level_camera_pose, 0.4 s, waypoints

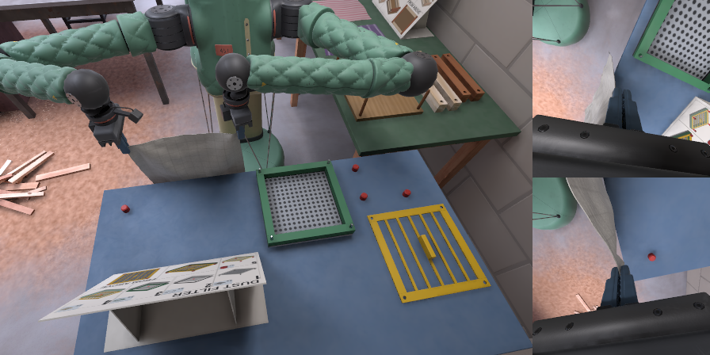R -406 630 518, 0 100 -1, 16 -1 -99, 2. L -75 628 574, 1 100 -2, 35 -2 -94, 2. Base. Camera 833, 0 83 55, 100 0 0
R398658379500600499516499401002 L481657393501600498535498406002 B500500500

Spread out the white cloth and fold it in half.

R402675360501600494516494401000 L485674374501600494549494413000
